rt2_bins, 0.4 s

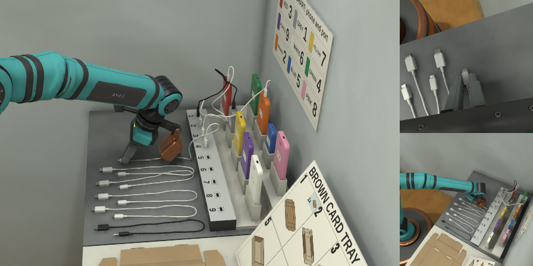R 670 131 16, -36 28 -89, 62 79 0, 11. Base. Camera -73 -940 976, 57 60 -56, 74 -67 3

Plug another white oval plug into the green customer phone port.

0 153 116 173 98 89 133 255 128 128 128
